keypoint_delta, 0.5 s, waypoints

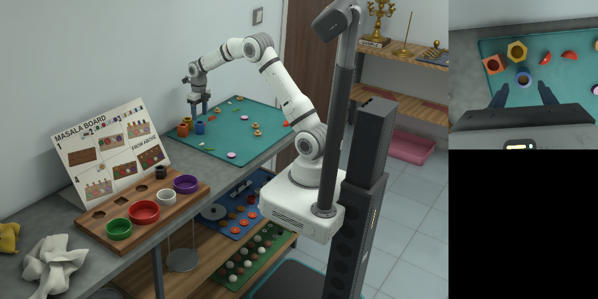R -107 943 1861, 0 100 -1, 61 0 79, 61. Base. Camera 1043, 0 52 86, 100 -1 0

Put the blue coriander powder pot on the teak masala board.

R500553500499501501499501501 B500500500
